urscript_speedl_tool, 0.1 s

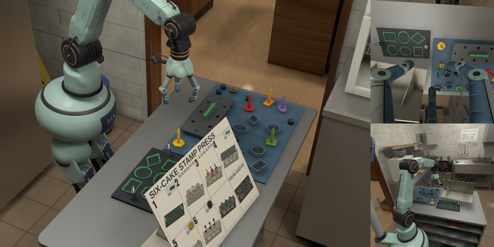R -4 943 1383, 0 100 0, 80 0 60, 74, tips 0 -50 147, 37 21 147, -37 21 147. Base. Camera 1211, 1 61 79, 100 -2 0

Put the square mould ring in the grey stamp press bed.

speedl(in_tool([-0.042, 0.116, 0.116, 0.00, -0.02, 0.71]), a=5)
rq_move(141)
set_thumb([0.000, -0.010, 0.000])
set_index([-0.012, -0.011, -0.005])
set_middle([0.012, -0.012, -0.005])
set_base([0.000, 0.000, 0.00])
